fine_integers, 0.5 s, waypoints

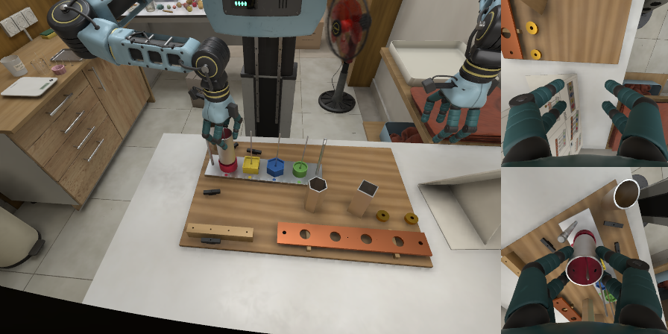R 333 -74 140, 1 0 -100, -91 41 -1, 29, tips 19 -22 131, 19 23 131, -19 22 131, -19 -23 131. L 294 452 195, 0 0 -100, -100 -10 0, 55, tips 18 36 130, 19 -36 131, -19 -36 131, -19 36 131. Base. Camera 816 97 608, -63 -14 -76, -16 99 -4
33285,-7411,13957,-17072,26331,-72,2906,1881,-2234,13082,1857,2292,13089,-1857,2246,13064,-1857,-2268,13083,29425,45164,19463,-23287,21087,3,5545,1814,3587,13038,1857,-3578,13067,-1857,-3585,13069,-1857,3552,13088,0,0,0

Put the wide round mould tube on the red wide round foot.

33338,-7494,12671,-17051,26301,38,1436,1855,-1383,12849,1857,937,12660,-1857,1010,12642,-1857,-921,12670,29418,45144,19476,-23286,21087,1,5583,1815,3603,13040,1857,-3609,13068,-1857,-3637,13074,-1857,3582,13091,-15,7,1
